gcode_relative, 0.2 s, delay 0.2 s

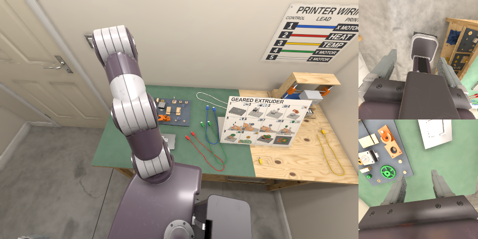R 232 -479 1023, 0 2 -100, 0 100 2, 58. L 388 145 1072, 0 0 -100, 0 -100 0, 94. Base. Head -79 58. Camera -46 -69 1698, 10 -52 -85, -98 -18 0

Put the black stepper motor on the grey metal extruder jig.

T1 G91 G1 X-13.1 Y-47.1 Z-17.0
